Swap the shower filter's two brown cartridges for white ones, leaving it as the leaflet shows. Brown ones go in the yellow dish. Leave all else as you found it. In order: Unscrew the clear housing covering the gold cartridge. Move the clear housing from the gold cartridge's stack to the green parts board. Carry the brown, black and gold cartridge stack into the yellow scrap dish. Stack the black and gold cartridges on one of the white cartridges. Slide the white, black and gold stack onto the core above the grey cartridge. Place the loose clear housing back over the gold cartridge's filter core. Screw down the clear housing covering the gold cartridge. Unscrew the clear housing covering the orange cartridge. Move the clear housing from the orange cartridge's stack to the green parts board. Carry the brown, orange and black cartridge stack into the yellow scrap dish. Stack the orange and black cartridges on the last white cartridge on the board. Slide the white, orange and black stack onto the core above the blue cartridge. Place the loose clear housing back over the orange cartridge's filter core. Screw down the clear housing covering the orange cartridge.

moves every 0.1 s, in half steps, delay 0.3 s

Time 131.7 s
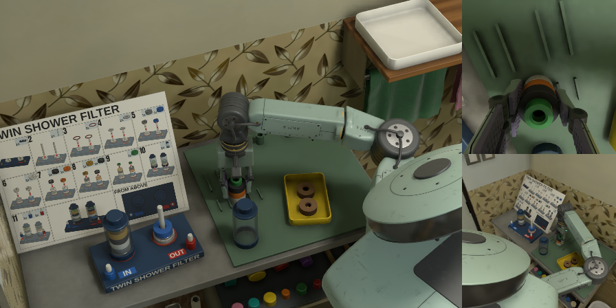C545 R493850567500600500600500503042e581801549

hold
hold
hold
hold
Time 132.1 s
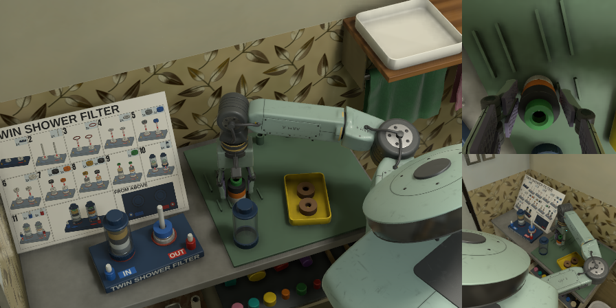C545 R493851567500600500600500503054e581801549

R500508500
R498516501500500500479
R498514501
R500506500
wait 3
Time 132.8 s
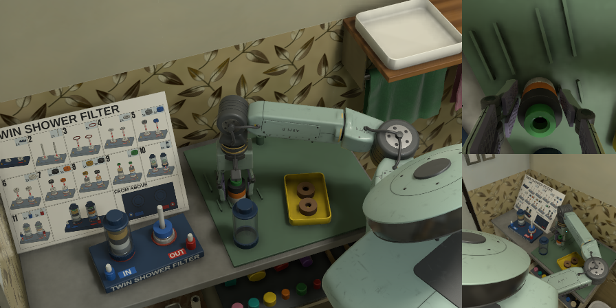C545 R493853567500600500600500503054e581802549

hold
hold
hold
hold
